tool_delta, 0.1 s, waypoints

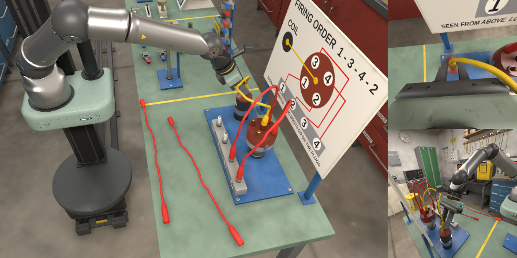R 175 685 779, 56 82 13, 21 1 -98, 24. Base. Camera 832, 1 76 66, 100 -1 0

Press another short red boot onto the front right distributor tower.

R499501494500500500500 B499500500
